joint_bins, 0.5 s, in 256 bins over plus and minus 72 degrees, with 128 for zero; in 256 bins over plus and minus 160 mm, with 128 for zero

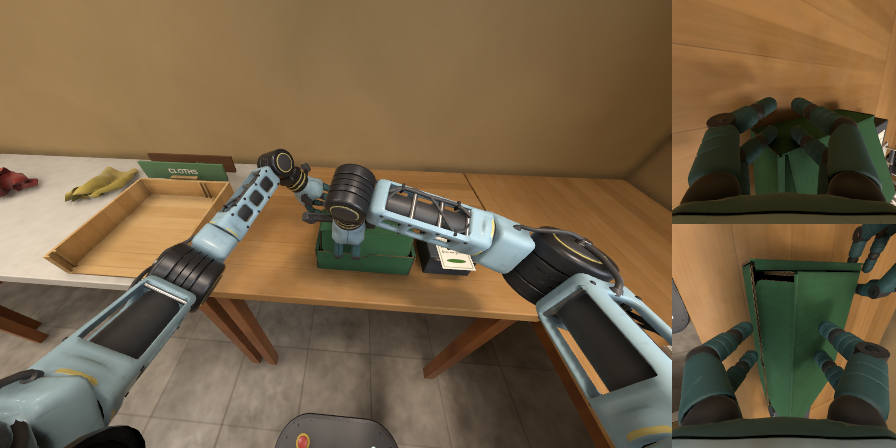R joints 77 16 -76 101 55 -99 78, 497 6 118, 41 0 -91, 91 -1 41, 67, tips 19 -40 131, 19 43 131, -19 43 130, -19 -39 131. L joints 59 11 -33 53 61 -77 113, 666 68 67, 26 -55 -79, -2 -82 57, 14, tips 18 15 131, 19 -15 131, -19 -15 131, -19 15 131. Torso joints 623. Base. Head 4 45. Camera 136 7 526, 70 5 -71, 8 -100 0

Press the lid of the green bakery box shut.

123 130 123 135 119 132 134 158 128 128 128 128 127 129 128 128 129 128 127 128 128 128 128 128 128 128 128 32 128 128 128 128 128 128 128 128 128 128 128 128 128 128 128 128 128 128
